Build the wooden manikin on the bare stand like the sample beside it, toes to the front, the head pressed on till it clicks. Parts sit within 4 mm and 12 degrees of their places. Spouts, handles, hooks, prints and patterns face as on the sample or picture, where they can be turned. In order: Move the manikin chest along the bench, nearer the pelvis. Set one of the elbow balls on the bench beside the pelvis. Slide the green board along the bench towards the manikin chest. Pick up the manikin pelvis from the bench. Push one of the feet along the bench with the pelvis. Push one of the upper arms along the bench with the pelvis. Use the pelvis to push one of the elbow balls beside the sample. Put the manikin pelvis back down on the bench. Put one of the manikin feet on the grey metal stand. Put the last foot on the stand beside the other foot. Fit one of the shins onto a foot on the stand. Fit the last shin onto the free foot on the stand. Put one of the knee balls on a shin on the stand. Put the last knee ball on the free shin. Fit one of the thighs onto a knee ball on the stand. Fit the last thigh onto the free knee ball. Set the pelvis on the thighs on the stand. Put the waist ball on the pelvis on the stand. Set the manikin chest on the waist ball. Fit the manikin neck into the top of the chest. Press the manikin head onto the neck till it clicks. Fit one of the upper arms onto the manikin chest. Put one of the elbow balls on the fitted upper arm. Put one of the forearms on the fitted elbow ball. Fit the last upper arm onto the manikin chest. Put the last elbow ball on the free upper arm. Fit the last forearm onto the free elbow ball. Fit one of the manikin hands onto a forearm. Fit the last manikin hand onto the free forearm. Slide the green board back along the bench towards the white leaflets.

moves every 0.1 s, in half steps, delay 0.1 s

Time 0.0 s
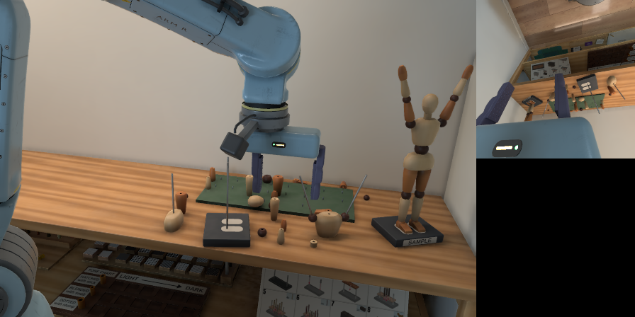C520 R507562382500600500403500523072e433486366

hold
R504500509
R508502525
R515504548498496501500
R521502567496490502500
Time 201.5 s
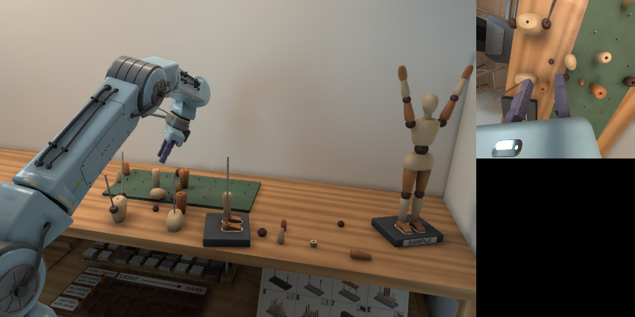C520 R444596514454588490478500598037e449535442

R482510566502562499500
R488516570502562499500
R494524574502556499500
R498532574503548501500
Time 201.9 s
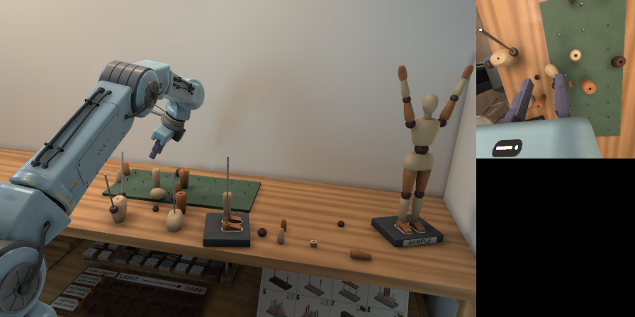C520 R439599528454588511524501597037e445538445

R500542558500532500500
R504546535500516500500
R503538518
R502526506
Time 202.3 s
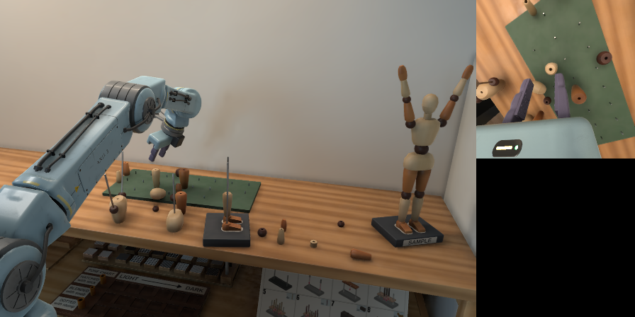C520 R439607541458588522547501588037e442549452

R500516500
R502512499
R502506499
hold
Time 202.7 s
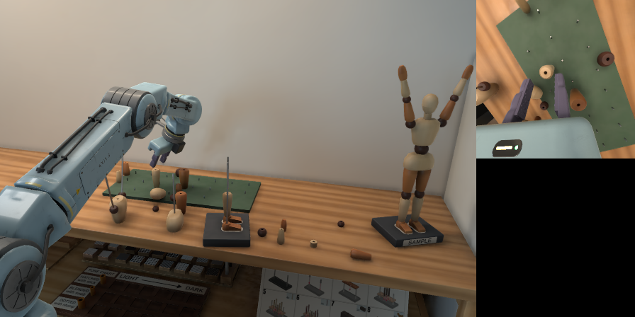C520 R440611541458588522548501588037e443551452

hold
hold
R494510502
R489524505
R484536504
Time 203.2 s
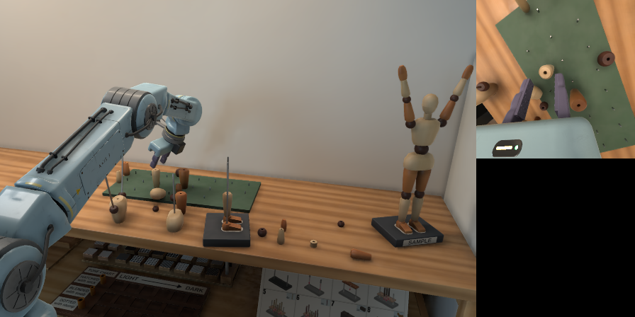C520 R439612541458588522548500588037e442551453

R486540503
R489534500
R493526499
R497514497
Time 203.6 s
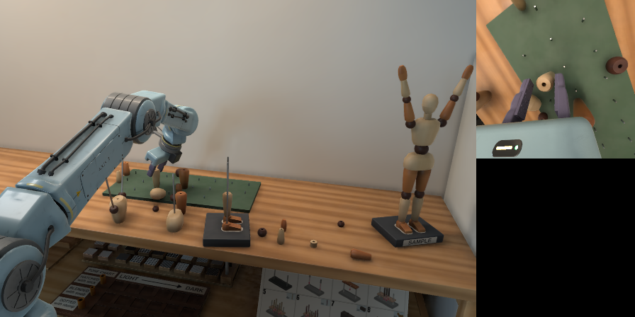C520 R436620542458588522548501588037e441554454

R498508496
R498502496
hold
hold
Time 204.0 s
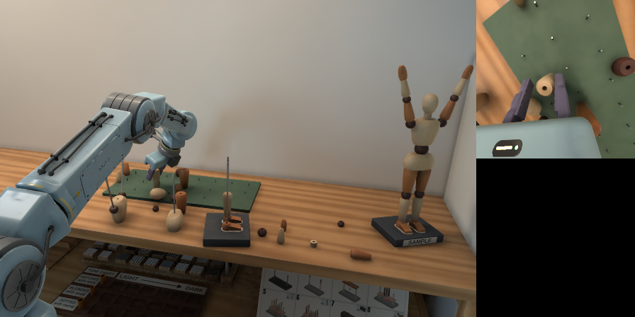C520 R436622541458588522548500588037e441554454

hold
R500500500500502500481
hold
hold
hold
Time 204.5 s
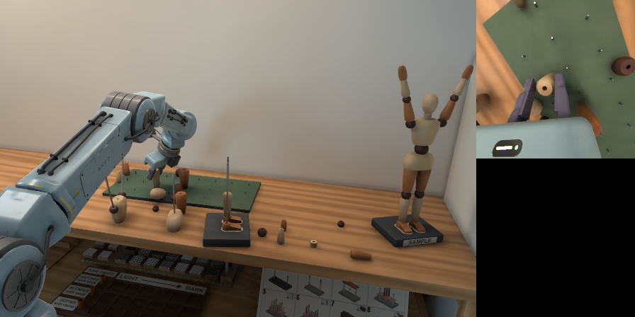C520 R436622541458588523549501587026e441554454

hold
hold
R500492500
R502478499500500500490
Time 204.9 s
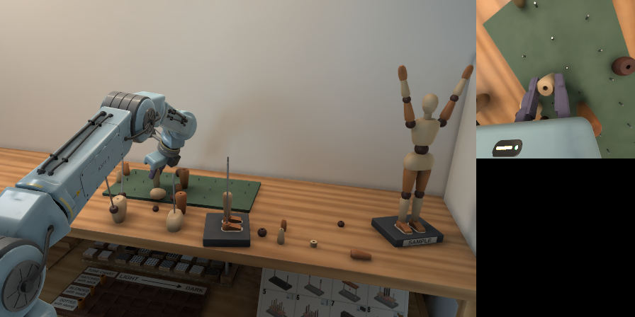C520 R436622541458588523548501587024e441554454

R505458496
R510438487500502500500
R522422474500506500500
R534416458500512500500e518416454
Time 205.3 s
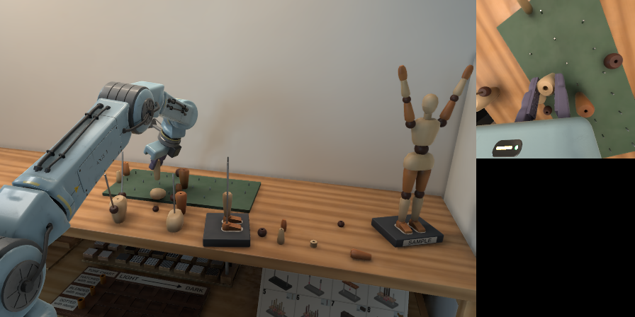C520 R437611539458588523549500587023e441548452

R545418447500516500500e519408442
R549424441500522500500e513410438
R552430437498526501500e509416433
R555432434498526501500
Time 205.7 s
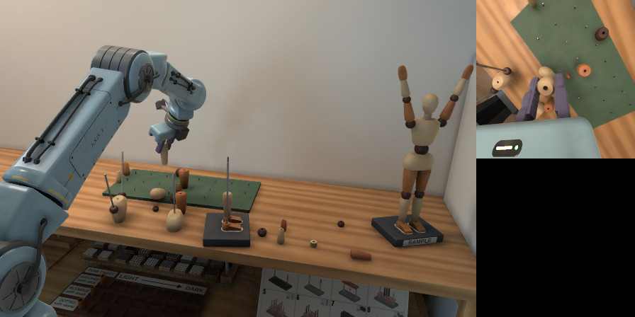C520 R447594528462588529561500579023e445529440

R557436433500526500500
R558440431499526498500
R562442429499526498500
R561444427500526500500
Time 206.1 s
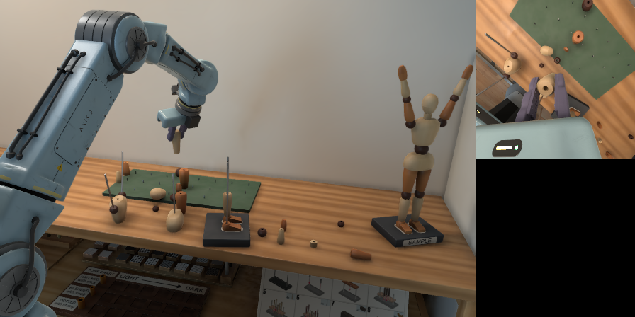C520 R459581513469588536575500566023e445513425

R563448427500528500500
R562450425500528500500
R564452424498526501500
R566456423498526501500
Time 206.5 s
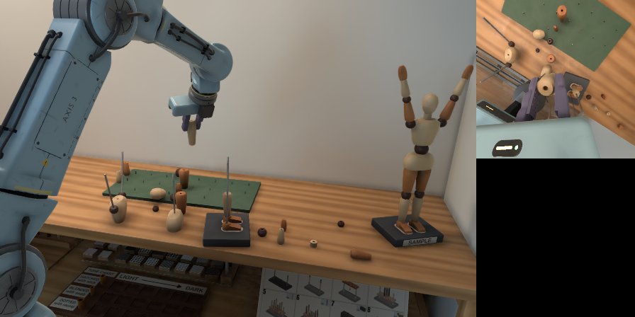C520 R472570497477588542587500549023e444503411

R567464421500526500500
R566470419500524500500
R566484423500518500500
R557502433500512500500
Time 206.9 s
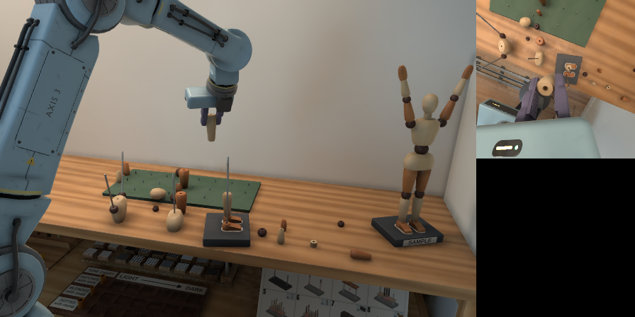C520 R487562480484588545595500532023e443496399

R541522448500508500500
R524536469
R512540487
R505530496
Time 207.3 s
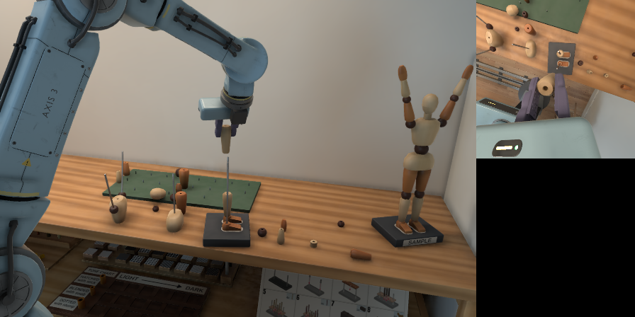C520 R494568470486588546596500528023e445495395

R499520498
R500512500
R501508502
hold
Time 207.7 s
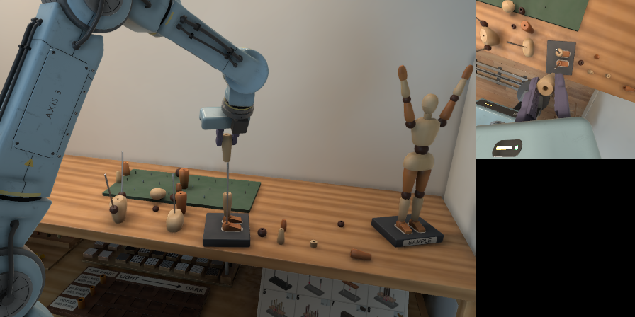C520 R495572470487588546596500528023e447496396

hold
hold
R501500508
R502500516
R503502518
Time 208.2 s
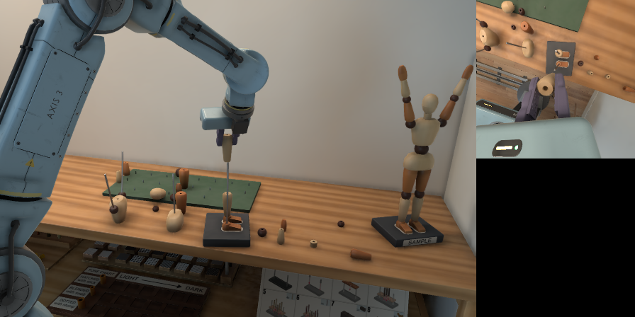C520 R495572471486588546596500528023e447496396

R503502512
R500502506
R500504504
R501506502
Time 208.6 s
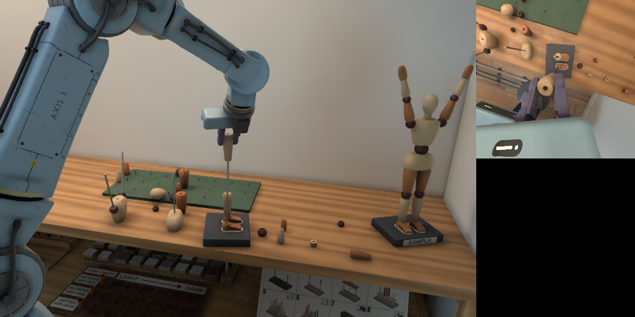C520 R495572473487588546596500528023e448497398

R500508500
R500512500
R500512500
R500508500
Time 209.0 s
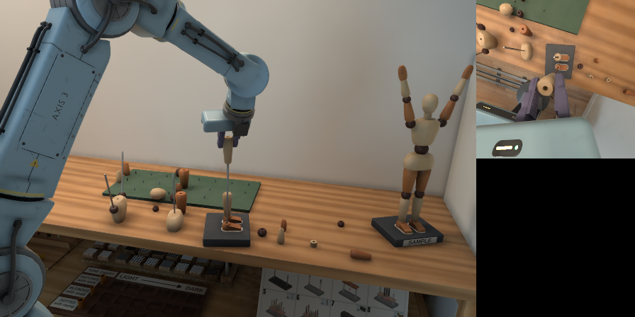C520 R495574474486588546596500528023e448498399

hold
hold
R500512500
R500528500
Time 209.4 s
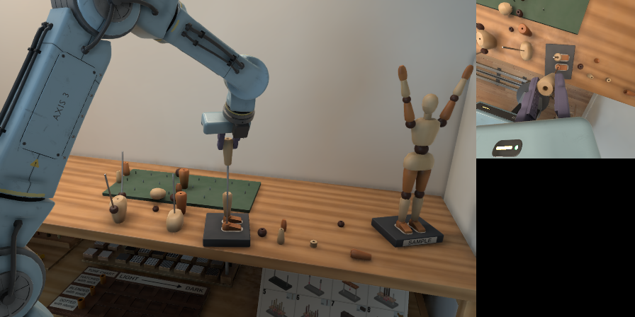C520 R495575473487588546596500528023e449498399

R500552500e521512509
R500570500
R502582499
R500588500
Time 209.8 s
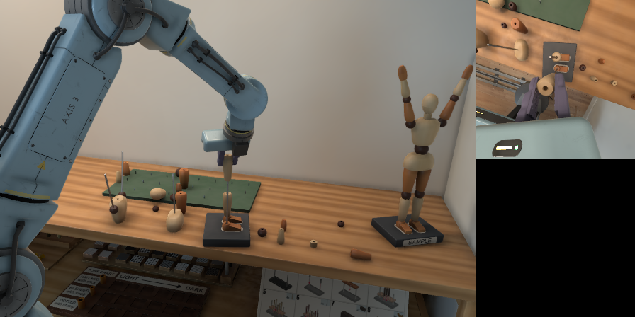C520 R495588474486588546596500528023e452500401

R500588500
R500584500
R499572498
R499556498
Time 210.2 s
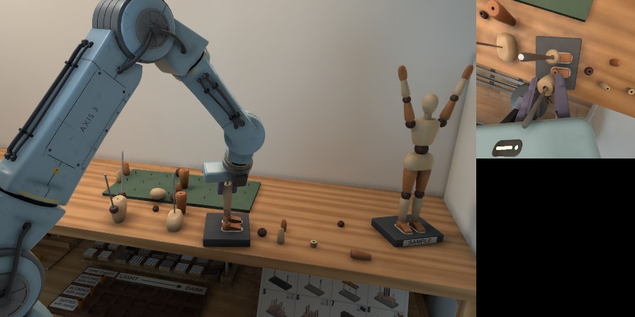C520 R495606474486588546596500528023e460507407

R499538498
R500524500
R500512500
R500508500
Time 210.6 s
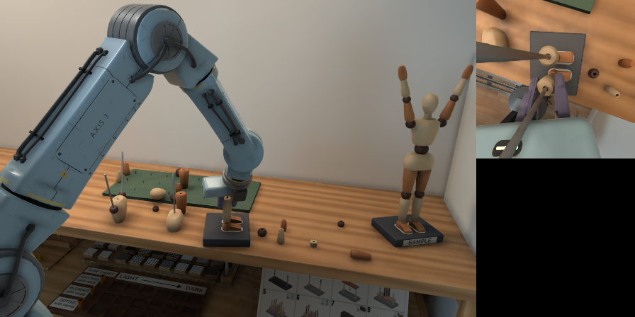C520 R495614474486588546596500528023e464511409

R500506500
hold
hold
R500500500500500500511
hold
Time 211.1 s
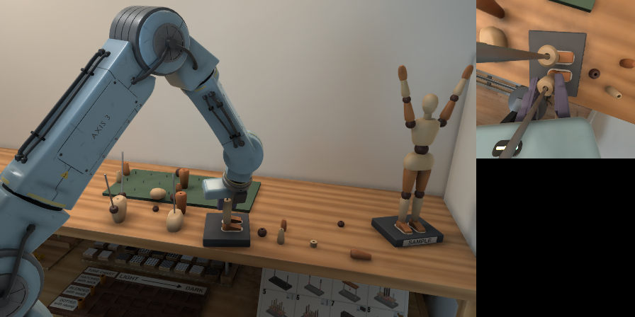C520 R495615474486588546596500528023e465512409

hold
hold
R499498498
R504488494
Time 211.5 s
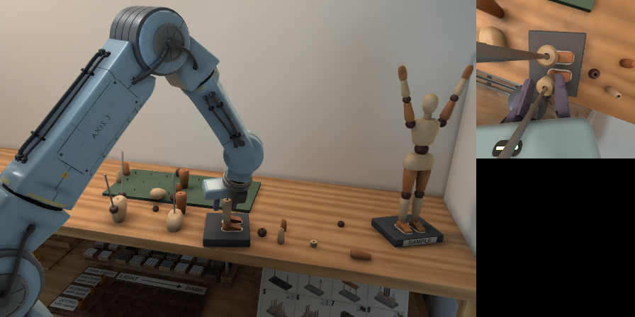C520 R495615474487588546596500528035e465512409

R508476488
R512462482500496500500
R516454481501490502500
R524462486503478501500
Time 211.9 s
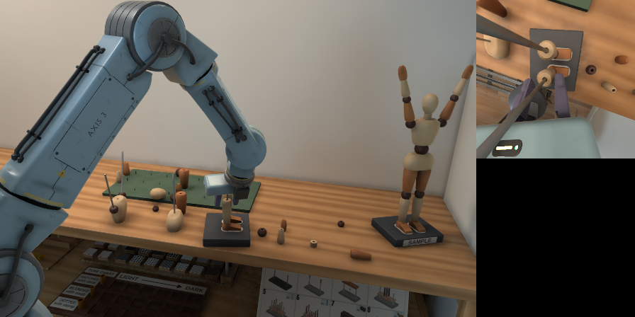C520 R497610471486588546596500529035e463509407

R534480494504466500500
R542502507505452502500
R543518515504442505500
R543528519504438505500
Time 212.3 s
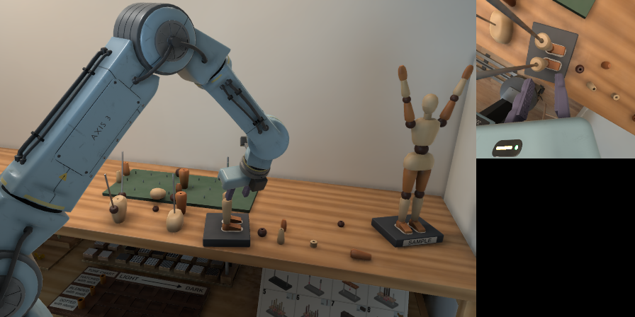C520 R504605470474586543586500551035e470512405

R538532519504442505500
R533532517504446505500
R530534516504448505500
R528534515504452505500
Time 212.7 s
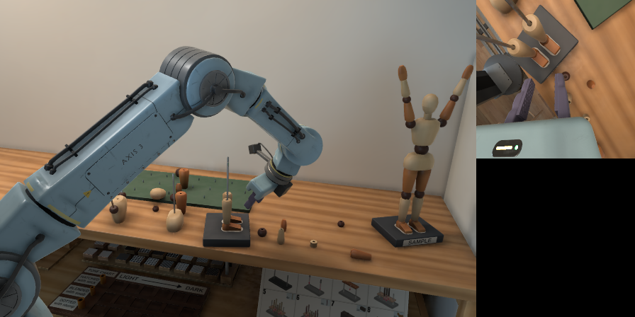C520 R512611474455584530556500583035e484529410

R523536514502458506500
R521538513502470504500
R515540511501482502500
R507532506500490500500
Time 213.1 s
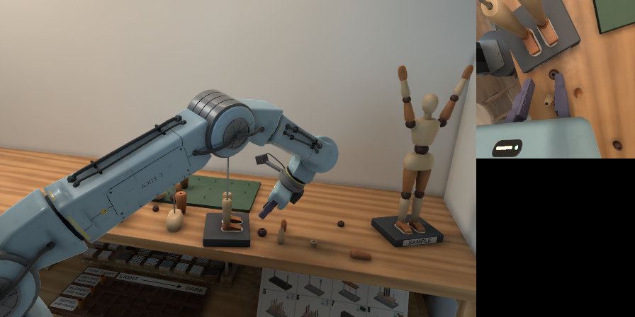C520 R518619477445582516528500596035e492548416

R501522502
R500514500
R502510499
R502506499
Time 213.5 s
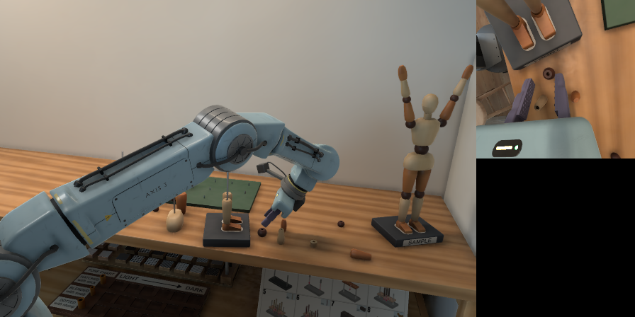C520 R519624478444582514524500597035e493554418

hold
R500500500
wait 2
R494508502
R490518502
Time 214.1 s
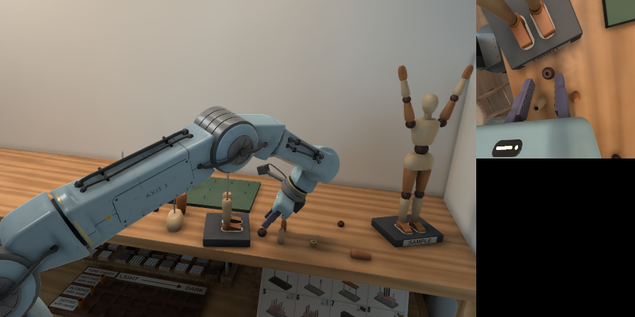C520 R519625478444582514524500597035e493554418

R487530501
R488534498e507510497
R491526499
R495516498
